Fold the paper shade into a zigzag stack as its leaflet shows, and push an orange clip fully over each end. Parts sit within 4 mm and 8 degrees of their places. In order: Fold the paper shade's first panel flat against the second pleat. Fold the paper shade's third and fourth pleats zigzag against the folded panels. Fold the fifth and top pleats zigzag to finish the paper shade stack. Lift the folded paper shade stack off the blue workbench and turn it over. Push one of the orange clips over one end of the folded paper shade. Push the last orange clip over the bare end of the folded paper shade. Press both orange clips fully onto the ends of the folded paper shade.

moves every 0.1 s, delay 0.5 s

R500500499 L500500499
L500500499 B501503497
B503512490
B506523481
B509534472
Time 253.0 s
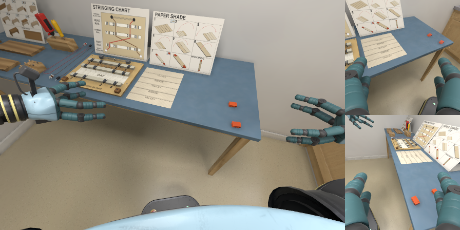C554 R590576306419530551551494586112t519434631i519566631m481566631r481434631e602593218 L440570320565546561570496429112t519566631i519434631m481434631r481566631e379577222

B513544464
B516553457
B517558451
B518562448
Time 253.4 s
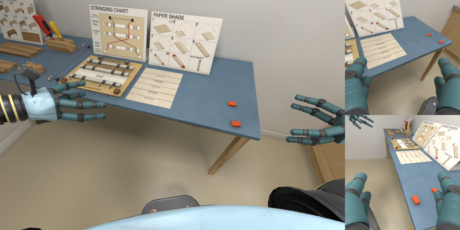C554 R590576306419530551551494586112t519434631i519566631m481566631r481434631e601593218 L440569320564547561570497429112t519566631i519434631m481434631r481566631e379577221

B519563447
B519563447
B518560449
B517555454
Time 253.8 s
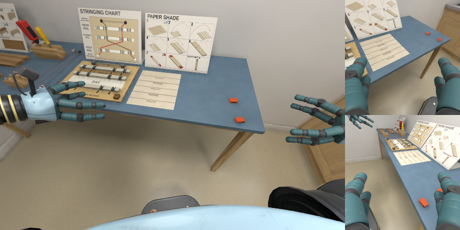C554 R590576306419530551551494586112t519434631i519566631m481566631r481434631e605593219 L440570320565546561570496429112t519566631i519434631m481434631r481566631e383577220

B515548460
B511539467
B508529475
B505518485
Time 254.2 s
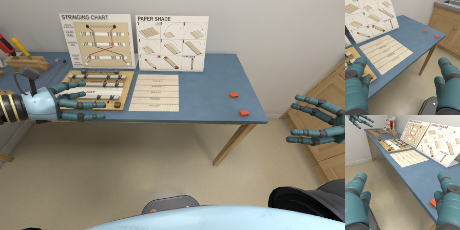C554 R590576306419530551551494586112t519434631i519566631m481566631r481434631e606593219 L441570320565546561570496429112t519566631i519434631m481434631r481566631e383577220

hold
hold
hold
hold
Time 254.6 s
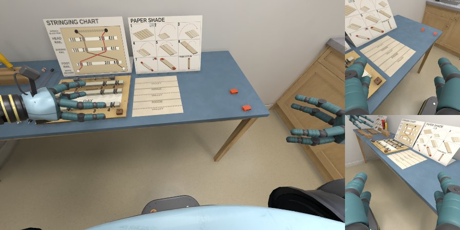C554 R591576306419530551551494586112t519434631i519566631m481566631r481434631e605593218 L441570320565546561570496429112t519566631i519434631m481434631r481566631e382577221

hold
hold
Le497493498
Le494484495
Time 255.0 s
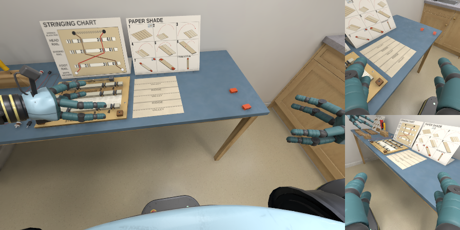C554 R590576306419530551551494586112t519434631i519566631m481566631r481434631e602593218 L441570320565546561570496428112t519566631i519434631m481434631r481566631e379577222

Le491475492
Le491471493
Re498504503 Le492475494
Re495510509
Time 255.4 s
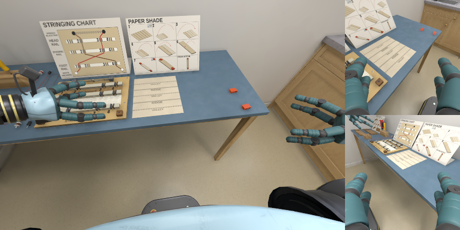C554 R590576306419530551551494586112t519434631i519566631m481566631r481434631e602593218 L441570320565546561570496429112t519566631i519434631m481434631r481566631e380577222

Re492515514
R495501505497501504500e491516516 L500503500498500497500t500489500i500511500m500511500r500489500
R485504514490502513500 L499512501492499490500t500488500i500512500m500512500r500488500
R471509527481504525500 L498524502485498481500t500489500i500511500m500511500r500489500
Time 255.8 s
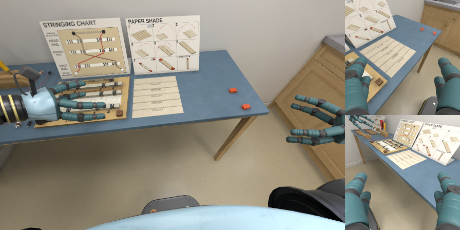C554 R590576306419530551551494586112t519434631i519566631m481566631r481434631e602593218 L440570320565546561570496429112t519566631i519434631m481434631r481566631e377571220

R456513540471505537500e498505508 L498536504478497472500t500489500i500511500m500511500r500489500
R444516547463506545500e498505509 L500545504472496465500t500489500i500511500m500511500r500489500
R437518550457506549500e497506511 L503549502469496461500t500489500i500511500m500511500r500489500
R435518548453505550500 L507549500468496459500t500489500i500511500m500511500r500489500
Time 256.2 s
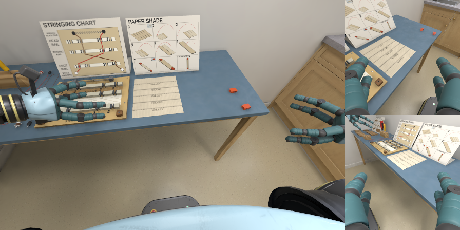C554 R589576306419529551552496585112t519434631i519566631m481566631r481434631e600597221 L441570320565546560570494429105t519560632i519439632m481439632r481561632e376567219

R434518546451505549500 L511547497468497459500t500489500i500511500m500511500r500489500
R435517544450504549500 L516543495469498458500t500489500i500511500m500511500r500489500
R436515542450504549500 L521538493470498458500t500488500i500511500m500511500r500489500
R437514541450505549500 L524532492470499457500t500488500i500512500m500512500r500488500
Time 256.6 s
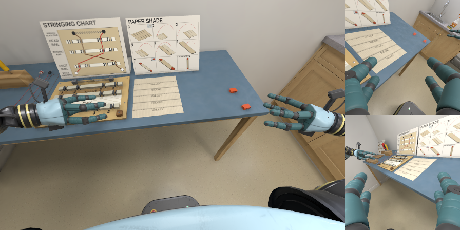C554 R576579319413511548548541577112t519434631i519566631m481566631r481434631e599599224 L441581321577538552564457436078t519546631i519452631m481452631r481548631e377569219

R439513540450505548500 L526526492471499457500t500494500i500512500m500512500r500488500
R442512539450506548500 L526520492472500456500t500494499i500506499m500506499r500494499
R444512538450506549500 L526514493473500455500i500506499m500506499r500494499
R447511537450507549500 L525509494473500455500t500494499i500508498m500508498r500492498
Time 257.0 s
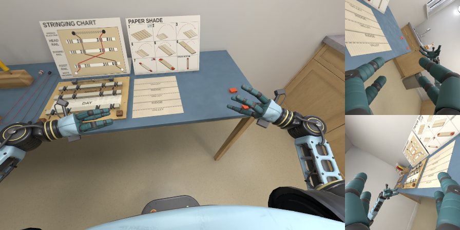C554 R556584334415490552513591540112t519434631i519566631m481566631r481434631e597602230 L444595320588517545536415461052t519533631i519465632m481465632r481535632e381579220

R450511536451508550500 L523505495474501454500t500499500i500503500m500503500r500497500
R453510534452510550500 L521502497474501454500t500495499i500508498m500508498r500492498
R456511531453512551500 L518500499475501454500t500501501i500499501m500499501r500501501
R458511528454513551500e463512533 L515499500475501454500
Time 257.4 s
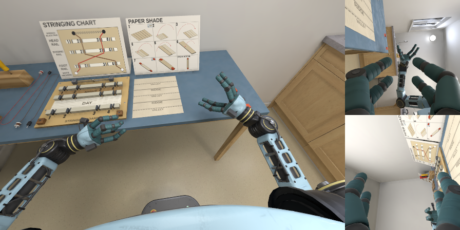C554 R537588348427478564463592489112t519434631i519566631m481566631r481434631e593607237 L452603318589488544491401492031t519523631i519476631m481476631r481524631e390592220

R460511524456515552500e442517523 L512499502476501453500t500503501
R460511520458516553500 L510500502476501453500
R462510516459518554500 L508502504476502453500
R464508513462521554500e399504498 L508505504476502453500
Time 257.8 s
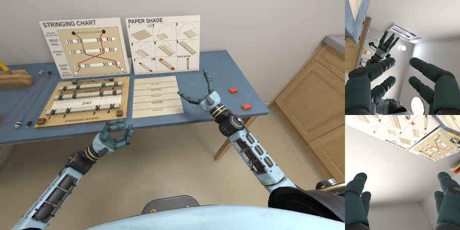C554 R521590360445480581421544457112t519434631i519566631m481566631r481434631e589609247 L459604317576460551445419520020t519518630i519482630m481482630r481518630e402603217

R472506508470519544500 L508508505476502453500
R482503503481513528500 L508509504480502460500
L506506502487501473500
hold
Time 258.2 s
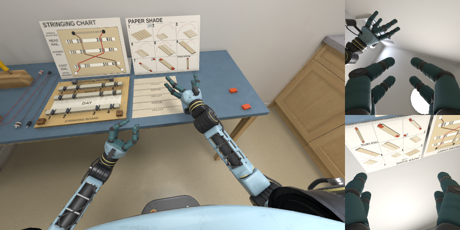C554 R510594369467495594409474467112t519434631i519566631m481566631r481434631e574614256 L462603318552443564414464537025t519521631i519480631m481480631r481520631e415609213

L502501500497500495500
hold
R500500499
hold
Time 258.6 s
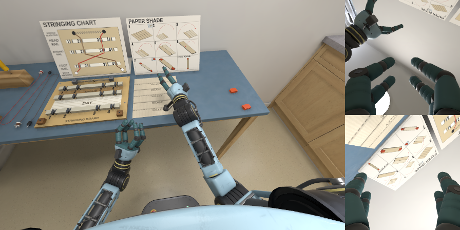C554 R502596372483513598428431497112t519434631i519566631m481566631r481434631e547615255 L464606320525442578411517542025t519521631i519480631m481480631r481520631e428611209

hold
hold
R502499499 L501498498
R502499498
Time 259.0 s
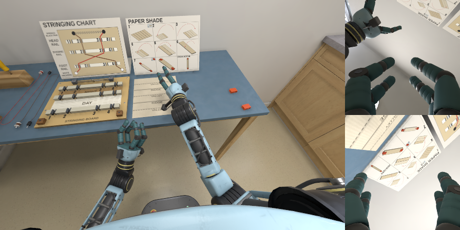C554 R502596372484515598430429499112t519434631i519566631m481566631r481434631e544614255 L464607320521444580413526541025t519521631i519480631m481480631r481520631e431612208

hold
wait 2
L501500499
hold
hold
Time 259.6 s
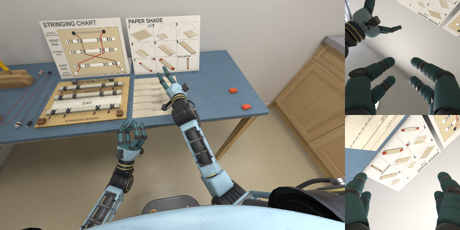C554 R502596372484515598430429499112t519434631i519566631m481566631r481434631e544614255 L464606320521444580413526541025t519521631i519480631m481480631r481520631e431612207

R500499499e518502512
Re537501525
Re554497538
Re560490545
R502500500e560482549
Re557475551
Re552467552
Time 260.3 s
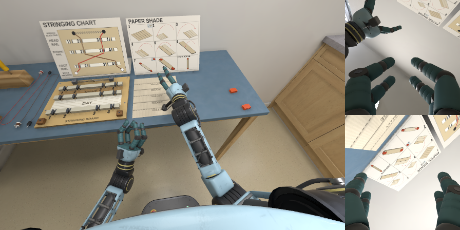C554 R502596372484515598430429499112t519434631i519566631m481566631r481434631e545614255 L464606320521444580413526541025t519521631i519480631m481480631r481520631e431612207

Re545461551
Re539456549
Re532452546
Re525449543
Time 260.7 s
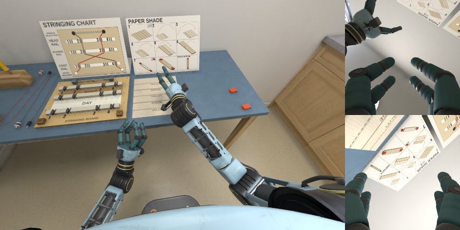C554 R501596372484514598430429499112t519434631i519566631m481566631r481434631e562613267 L464606320521444580413526541025t519521631i519480631m481480631r481520631e431612207

Re519447540
R502500500499500501500e512446537 L500499499
R495502504494501506500e500460529 L501498499499501496500
R486504508488503513500e487478521 L501497500498501491500
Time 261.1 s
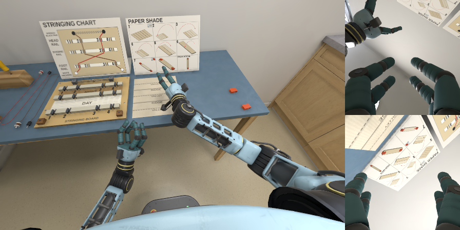C554 R501596372484514598430429499112t519434631i519566631m481566631r481434631e577602283 L464606320521444580412526541025t519521631i519480631m481480631r481520631e431612207

R474508512479508522500e469495515 L503496501497501484500
R465510515471513530500 L504497501495502478500
R464509514467520534500 L505499502493502474500
R468508511465526534500 L506503502491503472500e520500496
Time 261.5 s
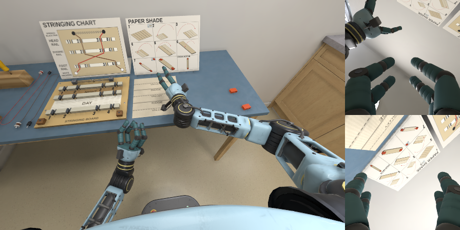C554 R501596372484514598430429499112t519434631i519566631m481566631r481434631e584586296 L464606320521444580412526541025t519521631i519480631m481480631r481520631e431612207

R476505507467533530500 L508506502490503472500e520499495
R484503503469538527500 L510509501489503472500
R489502500472540525500 L512512501488503473500
R491504499474540524500 L514515500487504473500
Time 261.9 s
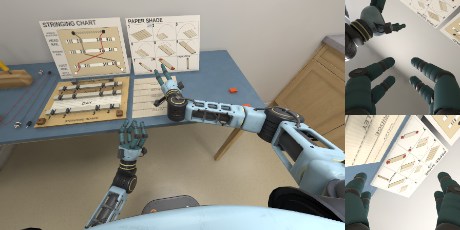C554 R496599376486528595446418517112t519434631i519566631m481566631r481434631e576581302 L465605320514444581418539541025t519521631i519480631m481480631r481520631e434612207

R488509498477538528500e453485498 L517517499486505474500
R483513499481536534500e465488497 L519519498485505474500
R480513499488536539500e477496495 L522521497484505475500
R481511500493537542500e486506492 L525523495484506476500
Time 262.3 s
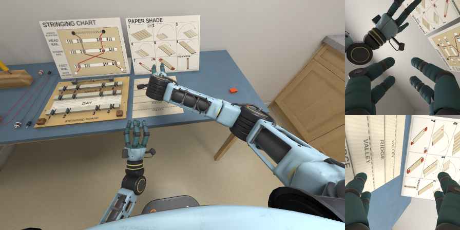C554 R488602379500558582488419557112t519434631i519566631m481566631r481434631e557582304 L467607321500451587435566538025t519521631i519480631m481480631r481520631e441612205

R485508500498539541500e492512490 L528525493483506477500
R491505500500541539500e496517489 L529528491482507477500
R495508499502540536500e498519487 L528537491483506480500e512495494
R498513499502538532500 L524549492486506484500e504501504
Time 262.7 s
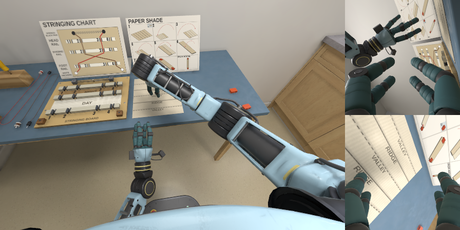C554 R484604379510579561538441571112t519434631i519566631m481566631r481434631e541578304 L471613322492465593459586529025t519521631i519480631m481480631r481520631e448610202

R500519499501528523500 L517561495490504489500e494510517
R500522499501517514500 L508568499
R500517500 L502555501
R500511499
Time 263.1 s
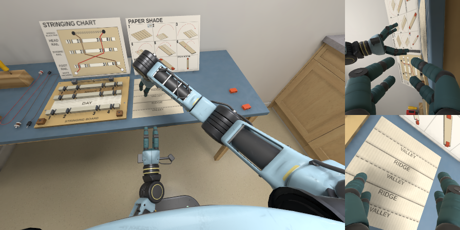C554 R478608379497584555584472547112t519434631i519566631m481566631r481434631e537581302 L479621320492485599484598513025t519521631i519480631m481480631r481520631e455607198

L499514500
hold
hold
hold
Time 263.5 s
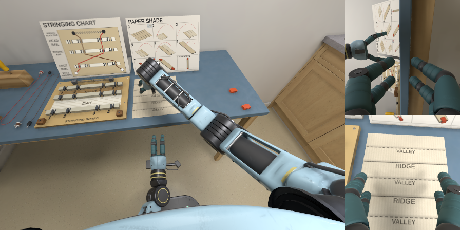C554 R478613380492581558599499515112t519434631i519566631m481566631r481434631e537586298 L486638319496498600499600502025t519521631i519480631m481480631r481520631e454609202

hold
hold
hold
R500498499
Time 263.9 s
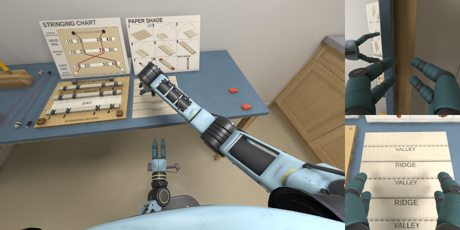C554 R478615379492581558599501513112t519434631i519566631m481566631r481434631e537588297 L486647319496499600500600501025t519521631i519480631m481480631r481520631e453611206

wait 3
R503515499 L501500499
R507529499500501499500
R508537499
R506535499 L501500500
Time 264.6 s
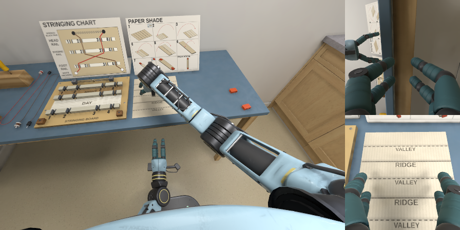C554 R478615380492581558599501513112t519434631i519566631m481566631r481434631e537588297 L486647319496500600500600500025t519521631i519480631m481480631r481520631e453611206

R504526499 L501501500
R502517498 L501501500
R502509492497500500500
R502506484493500499500 L501501500
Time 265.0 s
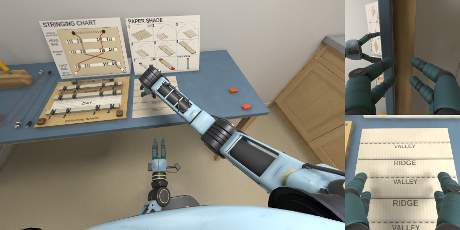C554 R479620380493581558599500512112t519434631i519566631m481566631r481434631e537589296 L486647319496500600500600500025t519521631i519480631m481480631r481520631e453611206

R503507475489500498500 L501501500500501500500
R504506469486500498500 L501501501
R505506465483500497500m500497501e503505496 L501501501
R506506460481500497500r500504502 L501501501
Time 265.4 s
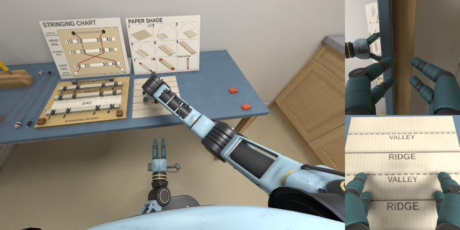C554 R480628380493581559599500512112t519434631i519566631m481566631r481434631e538591294 L486647319496500600500600500025t519521631i519480631m481480631r481520631e453611207

R506506458480500497500m500496502 L501501500
R506506457480500497500m500495502r500505502 L501501500
R506506458481500497500r500506502
R505506460482500497500m500494502r500506502 L501500500
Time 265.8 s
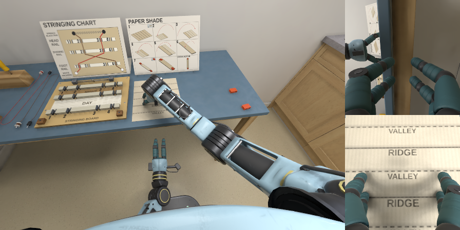C554 R480629373494587549599500512112t519434631i519566631m481569630r481431630e538593293 L486648320497500600500600500025t519521631i519480631m481480631r481520631e453611207

R505506465484500497500m500494503r500507503 L501500500
R504505470487500498500m500493503
R503505479491500498500r500508503
Rm500493503
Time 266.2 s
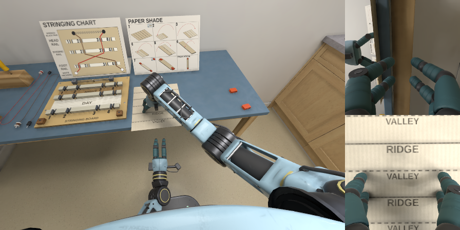C554 R482629360496595531599500512112t519434631i519566631m481569630r481431630e538594292 L486648320497500600500600500025t519521631i519480631m481480631r481520631e453611208

Rm500492503r500509503
hold
Rm500491503r500510504 L500500500
R501503499500500500500
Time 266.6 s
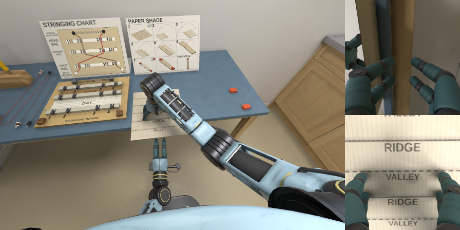C554 R483630349498599515599500512112t519434631i519566631m481568630r481431630e538596290 L487648320497500600500600500025t519521631i519480631m481480631r481520631e453611208

Rm500491503
Rm500490503r500511504
Rm500490504
Rr500512504
Rm500489504
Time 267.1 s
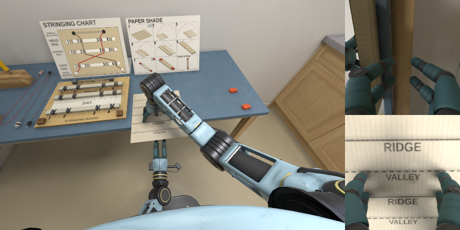C554 R483630347499599512599500512112t519434631i519566631m481568630r481432630e537596290 L487648320497500600500600500025t519521631i519480631m481480631r481520631e453612208

L500500500
Rr500513504
Rm500488504
hold
Rm500488504r500513504
hold
Rm500488504
Rm500487504r500513504 L500497500
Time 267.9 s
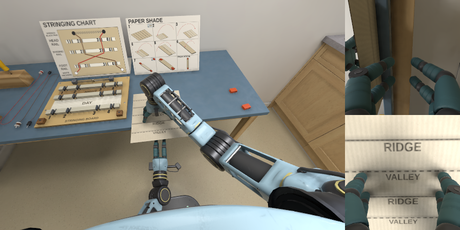C554 R483630347498599512599500512112t519434631i519566631m481567631r481433631e537596290 L487648320497500600500600500025t519521631i519480631m481480631r481520631e453612208

L499492501
L499486502
L500480501
L500476501
Rr500513505 L500472501
L500471503
L499473506
Rm500488504r500513504 L499477508e502498498
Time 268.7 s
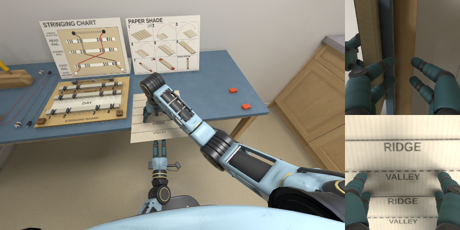C554 R483630347498599512599500512112t519434631i519566631m481566631r481434631e537596290 L486646321497500600500600500025t519521631i519480631m481480631r481520631e454611207

L498482511e500501503
L498487514m500497500e498504508
L498491517m500495501e497506512
L498495519m500493502e497507515
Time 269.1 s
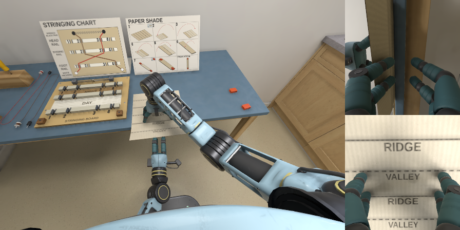C554 R483630347498599512599500512112t519434631i519566631m481566631r481434631e537596290 L486637322497500600500600500025t519521631i519480631m481480631r481520631e456609204

L498497518m500492502
Rr500512503 L498498516m500493502
L499498512m500495501
L499499507
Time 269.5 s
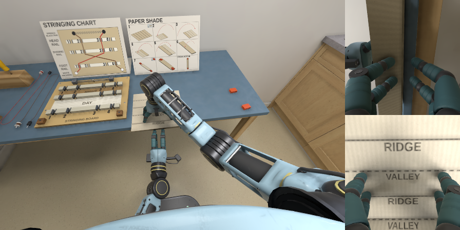C554 R483630348498599512599500512112t519434631i519566631m481566631r481434632e537596290 L486632325497500600500600500025t519521631i519480631m481484630r481520631e457609204

hold
Rm500489504 Lm500500501
Lm500501500
Rr500511504 Lm500502500
